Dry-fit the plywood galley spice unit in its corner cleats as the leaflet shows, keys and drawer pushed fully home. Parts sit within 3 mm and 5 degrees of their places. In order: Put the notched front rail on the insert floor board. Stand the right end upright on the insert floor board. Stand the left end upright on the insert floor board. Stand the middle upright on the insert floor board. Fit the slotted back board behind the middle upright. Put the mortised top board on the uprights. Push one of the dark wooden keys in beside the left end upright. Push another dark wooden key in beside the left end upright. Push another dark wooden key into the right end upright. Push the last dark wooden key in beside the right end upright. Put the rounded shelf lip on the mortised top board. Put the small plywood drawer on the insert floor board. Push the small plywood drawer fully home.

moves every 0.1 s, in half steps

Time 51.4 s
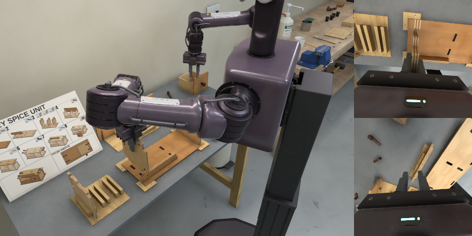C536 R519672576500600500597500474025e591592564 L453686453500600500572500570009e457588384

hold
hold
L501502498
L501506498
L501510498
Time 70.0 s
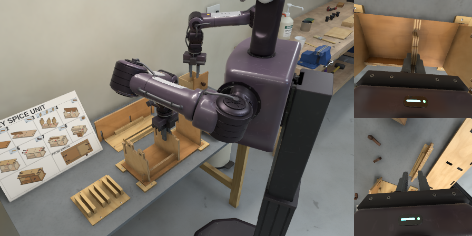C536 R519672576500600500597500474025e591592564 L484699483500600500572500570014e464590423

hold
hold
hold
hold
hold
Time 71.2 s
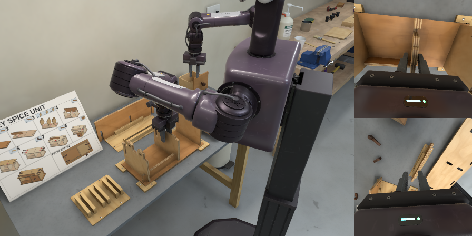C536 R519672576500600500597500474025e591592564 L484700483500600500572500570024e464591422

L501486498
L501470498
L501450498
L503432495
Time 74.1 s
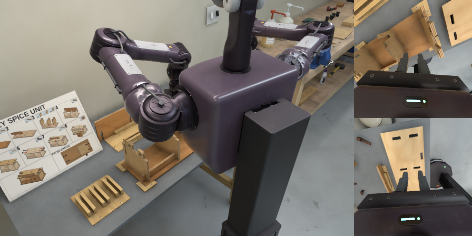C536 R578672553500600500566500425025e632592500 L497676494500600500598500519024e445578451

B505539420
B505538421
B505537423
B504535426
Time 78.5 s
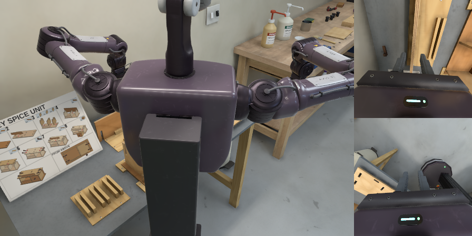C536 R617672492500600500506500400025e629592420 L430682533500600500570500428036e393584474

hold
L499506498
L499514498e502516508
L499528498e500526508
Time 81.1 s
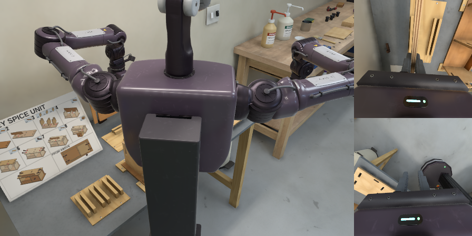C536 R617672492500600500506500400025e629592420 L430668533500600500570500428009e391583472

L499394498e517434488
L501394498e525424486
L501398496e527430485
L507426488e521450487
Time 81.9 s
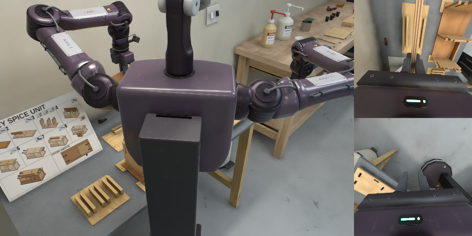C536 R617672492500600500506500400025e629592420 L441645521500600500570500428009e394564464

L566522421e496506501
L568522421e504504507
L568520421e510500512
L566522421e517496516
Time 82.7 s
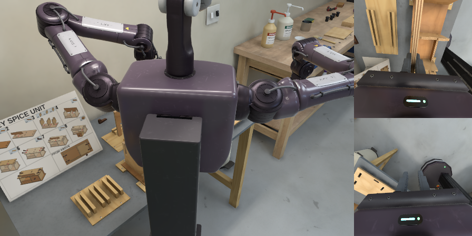C536 R617672492500600500506500400025e629592421 L468657491500600500570500428009e399564470

L512548484
L502538493499498498500
L497524497
L497510497
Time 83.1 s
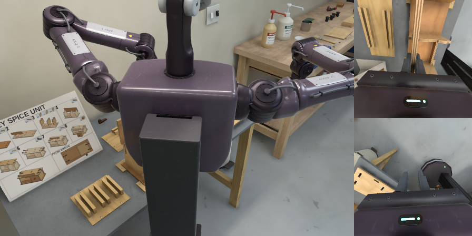C536 R617672493500600500506500400025e629592421 L469665490500600500570500429009e401568474

hold
hold
hold
L498502501
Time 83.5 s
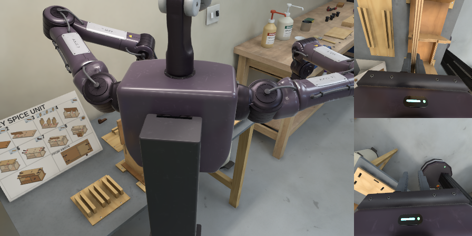C536 R617672492500600500506500400025e629592420 L469665490500600500570500429009e401568474

L496508501
L496514499
L497520497
L498530499502502501500
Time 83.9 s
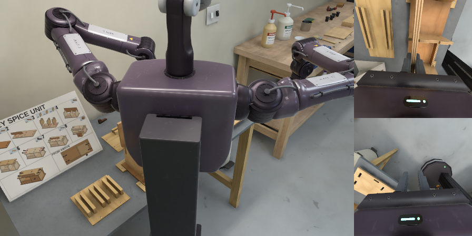C536 R617672492500600500506500400025e629592421 L469670490500600500570500429009e402570476

L498538499
L499542498500500500500
L497544497
L497536497
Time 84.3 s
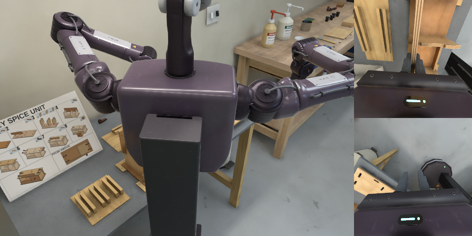C536 R617672492500600500506500400025e629592421 L469679490499600500570500428009e404574480

L498528499
L498522499
L499520496
L499520496
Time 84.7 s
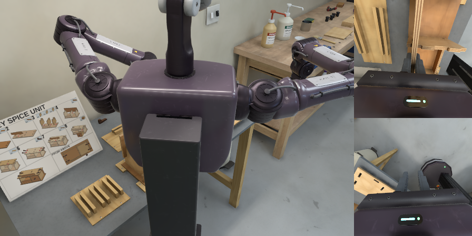C536 R617672492500600500506500400025e629592420 L469685490500600500570500428009e406577482

L498522499
L498524499
L498524499e503524510
L498524499e499530509
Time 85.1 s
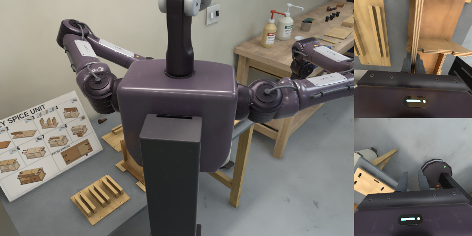C536 R617672492500600500506500400025e629592420 L469691490499600500570500428009e407581484

L497524497e496530507
L497522497e495528506
L498522499e500526506
L499518498e497524505
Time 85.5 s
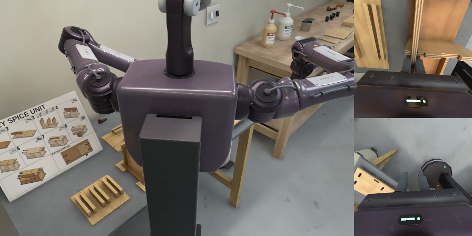C536 R617672492500600500506500400025e629592420 L469696490500600500570500428009e406588486

L499514498e497520503
L498510499
L498506499
hold
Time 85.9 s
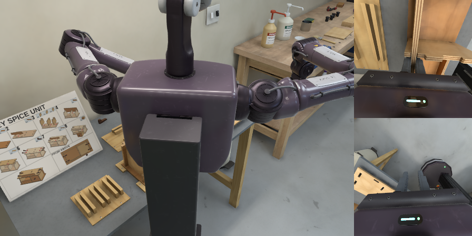C536 R617672492500600501506501400025e629592420 L469698490500600500570500428009e406591486

hold
L498498499
hold
hold
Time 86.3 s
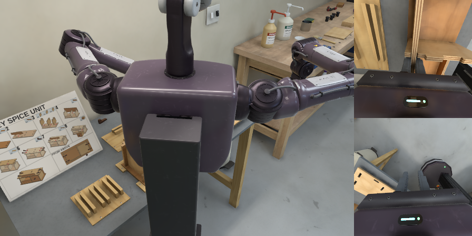C536 R617672492500600500506500400025e629592421 L469698490500600500570500428009e406591486

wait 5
L498498499500500500515
L498500499
L498504499
hold
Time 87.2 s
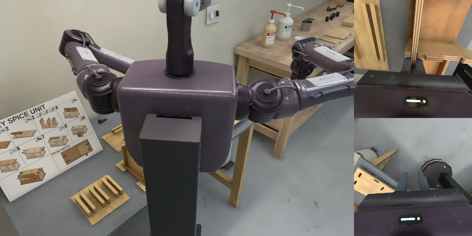C536 R617672492500600500506500400025e629592420 L469698490500600500570501428009e406591486

hold
hold
L499500496
hold
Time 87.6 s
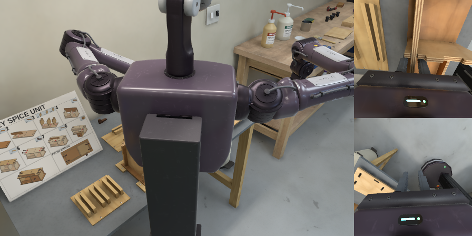C536 R617672492500600500506500400025e629592421 L469699490499600500570501428024e406591486

hold
R498498499500502500496 L498498499
R494502500496506499500 L498488499
R490506501489514499500 L498476499
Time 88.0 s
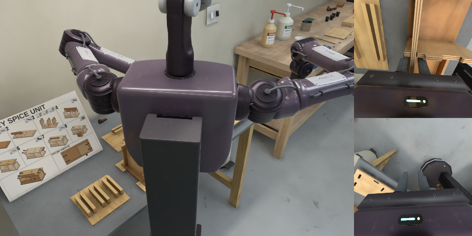C536 R616673492500600498502498400025e628591422 L469697490499600500570501428024e406590486

R485510505482528501500e481476562 L498456499
R477516507476540503500e471472582 L498440499
R473520508470548505500e461474591 L496440501500498500500
R471520509469550507500e455486593 L487448506500492500500
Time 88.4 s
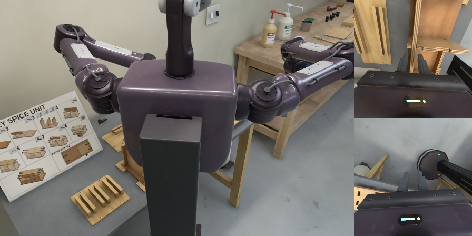C536 R612677495493597478471477407021e623586437 L469685491500600500571501429024e403585483

R468518512470550511500e454498587 L467462523500478500500
R468518512471550515500e452510582 L444474542500462500500
R466518512472550517500e450518576 L429480553500450500500
R465518515475550520500e452532569 L423482557500446500500
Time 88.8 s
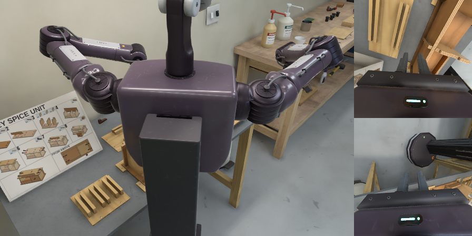C536 R605682498470588464443453432021e613587454 L456679501500600500589500455024e394583475

R464518517478550524500e454536560 L423482557500446500500
R464518517480550525500e462538547 L425480556500446500500
R466516519483550526500e472542532 L426480558500446500500
R468518518484552530500e493546512 L427482556500448500500
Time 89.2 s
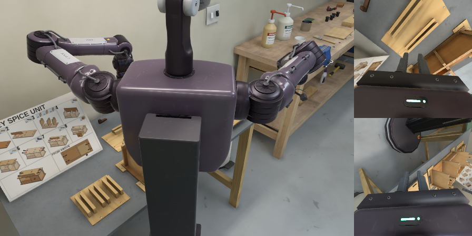C536 R597686503441574469434433466021e605595464 L439675514500600500600500495024e386585468

R467518521487552531500e515548487 L434484550501452502500
R467516523491550532500e534552469 L442486543501460502500
R468516525495550533500e545560450 L459488531502472499500
R470516524498552534500e552568430 L476492518500482500500
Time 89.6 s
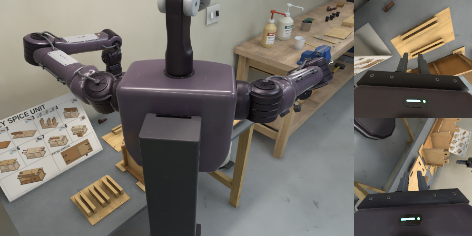C536 R590690509416554491446416495021e612606457 L428672523501600500597499522024e384586465

R474514525502550533500e549570416 L489496505501492502500
R479510527504548528500e540570406 L498498499
R483508526506544525500e531564409
R487506525507540523500e519554419
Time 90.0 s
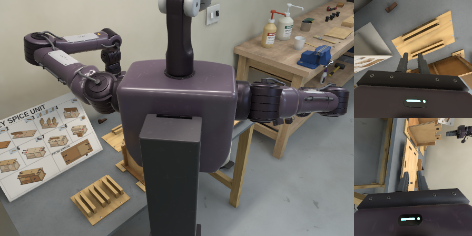C536 R585694515409535522467406509021e622621437 L427672523500600500597500524024e384586465

R487504525509538522500e509552426
R487504525513538521500
R487506525512538519500
R489506524512540519500
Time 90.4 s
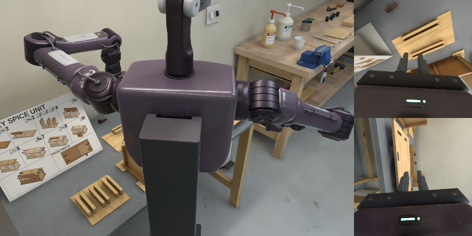C536 R582696520414518548485402509021e622633422 L427672523500600500597500524024e384586466

R489506524517542520500
R491506524519540519500
R493502519514530512500
R497498511509520508500
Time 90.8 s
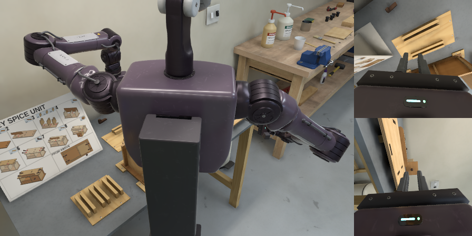C536 R580698524428502569499400501021e616645412 L427672523500600500597500524024e385586466

hold
R500498500502504501500
hold
hold
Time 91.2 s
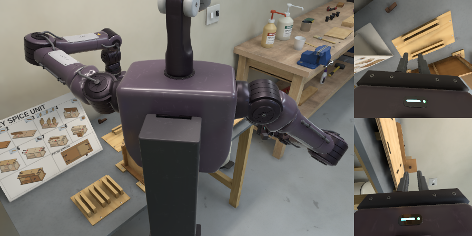C536 R580698525430500571500400500021e615648410 L427672523500600500597500524024e385586466

hold
hold
R498508499
R498520499
R498536499
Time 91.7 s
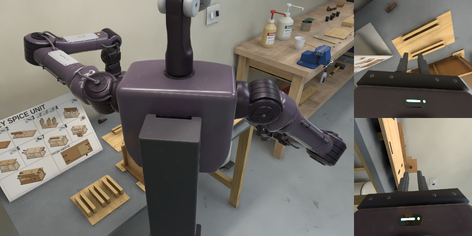C536 R580699525430500571500400500021e614649411 L427672523500600500597500524024e385586466

R498548499
R493552504
R490546507
R481532514
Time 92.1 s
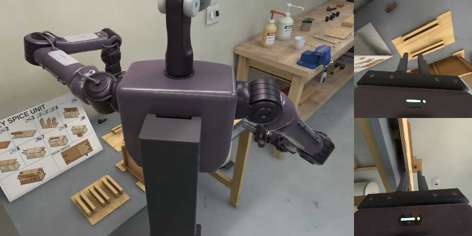C536 R578711526430499571500400500021e609654417 L427672523500600500597500524024e385586466

R475518522
R470506530
R466500533
R468498531
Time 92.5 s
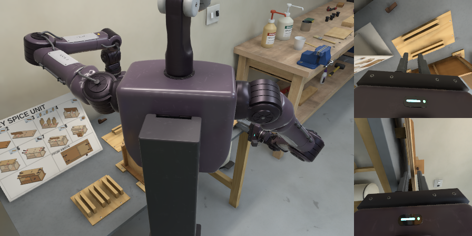C536 R572714533430499571500400500021e604656424 L427672523500600500597500524024e385586466

R474498525498500499480
R482500516
R488498510500500500500
R494498502
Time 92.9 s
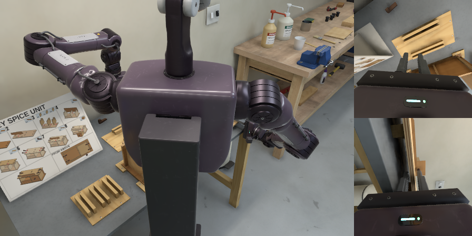C536 R567714537430500571500400501021e602657427 L427672523500600500597500524024e385586466

hold
hold
hold
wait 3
R501496498
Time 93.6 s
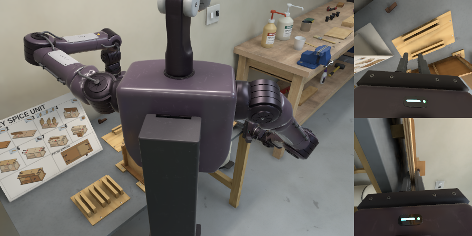C536 R567714537430500571500400500009e602657427 L427672523500600500597500524024e384586466

hold
hold
hold
R499490498
R499480498
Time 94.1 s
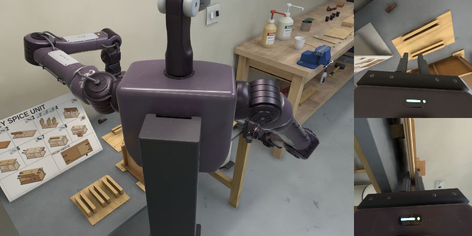C536 R568714537430501571499400501009e603657426 L427672523500600500597500524024e384586466

R499464496
R499452496
R499438496
R496430493e528476477
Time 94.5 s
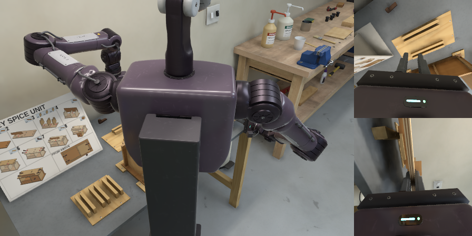C536 R567704537430501571499400501009e607654421 L427672523500600500597500524024e384586466

R488420487
R479412479
R471408475
R466406471
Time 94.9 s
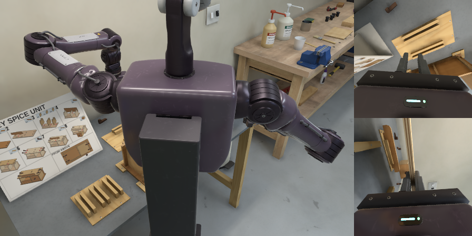C536 R563686534430502572499400502009e615647412 L427672523500600500597500524024e385586466

R460414464
R454428458e520468471
R443452451
R432470443
